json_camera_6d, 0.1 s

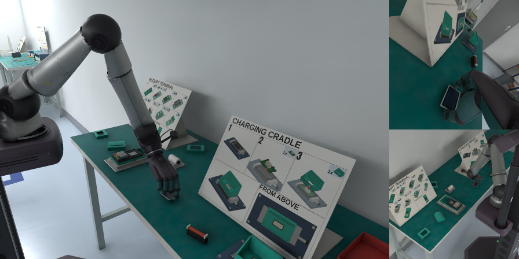R -87 219 976, 1 93 36, 62 28 -73, 33, tips 15 14 124, 15 80 125, 6 44 70, -9 40 62, -21 40 55. Base. Camera 583, 0 -93 -37
{"arm": {"position": [-0.087, 0.219, 0.976], "rotation": [0.781, -0.233, 0.579, 0.624, 0.281, -0.729], "gripper": 0.033, "thumb": [0.015, 0.014, 0.124], "index": [0.015, 0.080, 0.125], "middle": [0.006, 0.044, 0.070], "ring": [-0.009, 0.040, 0.062], "little": [-0.021, 0.040, 0.055]}, "base": [0.000, 0.000, 0.000]}

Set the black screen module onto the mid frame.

{"arm": {"position": [-0.096, 0.176, 0.975], "rotation": [0.775, -0.325, 0.543, 0.618, 0.209, -0.758], "gripper": 0.018, "thumb": [0.016, 0.023, 0.123], "index": [0.015, 0.072, 0.125], "middle": [0.006, 0.044, 0.067], "ring": [-0.009, 0.040, 0.059], "little": [-0.021, 0.039, 0.054]}, "base": [0.000, 0.000, 0.000]}
